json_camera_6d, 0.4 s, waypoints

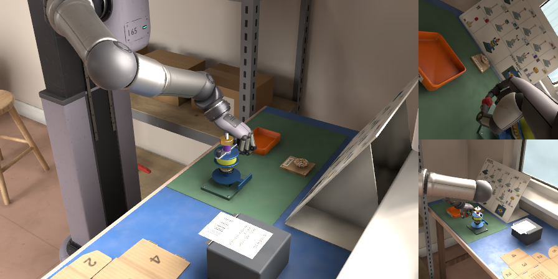R 78 39 1148, 5 88 47, 87 19 -45, 4, tips 14 27 90, 15 48 91, 5 38 53, -8 36 47. Base. Camera 652, -1 -86 -51
{"arm": {"position": [0.078, 0.039, 1.148], "rotation": [0.489, -0.433, 0.757, 0.871, 0.191, -0.453], "gripper": 0.004, "thumb": [0.014, 0.027, 0.090], "index": [0.015, 0.048, 0.091], "middle": [0.005, 0.038, 0.053], "ring": [-0.008, 0.036, 0.047]}, "base": [0.000, 0.000, 0.000]}

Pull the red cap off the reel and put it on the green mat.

{"arm": {"position": [0.078, 0.069, 1.168], "rotation": [0.480, -0.437, 0.761, 0.875, 0.179, -0.450], "gripper": 0.001, "thumb": [0.014, 0.027, 0.090], "index": [0.015, 0.048, 0.091], "middle": [0.005, 0.038, 0.053], "ring": [-0.008, 0.036, 0.047]}, "base": [0.000, 0.000, 0.000]}
